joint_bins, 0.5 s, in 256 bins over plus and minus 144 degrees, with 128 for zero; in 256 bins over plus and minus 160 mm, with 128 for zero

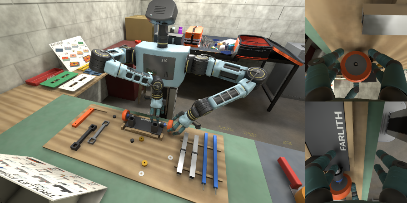R joints 103 6 -109 120 87 -66 -66, 274 53 59, 5 7 -100, -100 1 -5, 85, tips 19 -50 131, 19 50 131, -19 50 131, -19 -51 131. L joints 91 83 -115 134 -79 47 38, 325 164 49, 0 -58 -81, 100 0 0, 49, tips 18 33 131, 19 -33 131, -19 -40 131, -19 40 131. Torso joints 670. Base. Camera 927 222 652, -78 -24 -58, -31 95 3

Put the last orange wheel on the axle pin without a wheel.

128 128 128 128 128 128 128 193 128 128 128 128 128 128 128 128 128 128 128 128 128 126 128 128 126 127 131 113 128 128 128 128 128 128 128 128 128 128 128 128 128 128 128 128
